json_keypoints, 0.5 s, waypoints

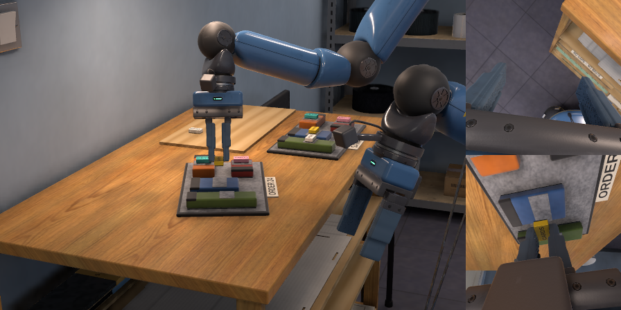R 630 -136 80, 11 32 -94, -95 32 0, 17. L 557 287 78, 39 1 -92, -17 -98 -8, 94. Base. Camera 1029 1104 512, -31 -90 -31, -94 33 -2
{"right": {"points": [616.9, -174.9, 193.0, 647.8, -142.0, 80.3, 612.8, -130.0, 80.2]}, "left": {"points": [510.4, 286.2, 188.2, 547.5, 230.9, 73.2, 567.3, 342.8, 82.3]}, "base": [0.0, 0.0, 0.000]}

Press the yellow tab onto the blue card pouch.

{"right": {"points": [617.4, -174.6, 167.3, 644.5, -140.4, 54.6, 617.1, -131.0, 54.6]}, "base": [0.1, -0.4, 0.001]}
